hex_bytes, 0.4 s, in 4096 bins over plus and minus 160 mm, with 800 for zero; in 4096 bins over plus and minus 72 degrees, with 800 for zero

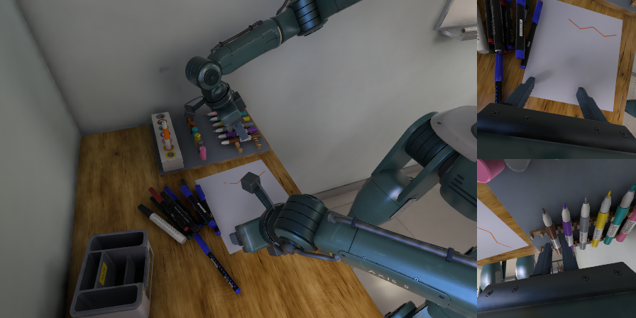R 25 454 570, 43 89 16, -33 -1 94, 19. L 50 485 289, -22 86 46, 90 0 43, 80. Base. Camera 501, 2 70 72, 100 -4 0

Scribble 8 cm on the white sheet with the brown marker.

8607FA8BB8077FF7EDD4D80080080080080080045D800800800
